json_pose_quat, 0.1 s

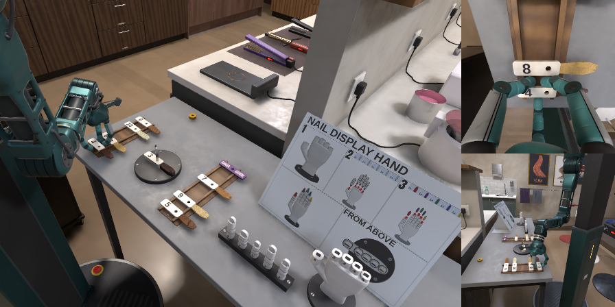R -24 358 21, 0 0 -100, 48 -88 0, 27, tips 0 -14 153, 12 7 152, -32 19 153. Base. Camera 495 -368 701, -8 75 -66, 98 17 8
{"arm": {"position": [-0.024, 0.358, 0.021], "rotation": [0.001, 0.969, 0.246, -0.002], "gripper": 0.027, "thumb": [0.000, -0.014, 0.153], "index": [0.012, 0.007, 0.152], "middle": [-0.032, 0.019, 0.153]}, "base": [0.000, 0.000, 0.000]}

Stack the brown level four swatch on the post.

{"arm": {"position": [-0.024, 0.358, 0.022], "rotation": [0.000, 0.969, 0.246, -0.002], "gripper": 0.023, "middle": [-0.023, 0.014, 0.152]}}
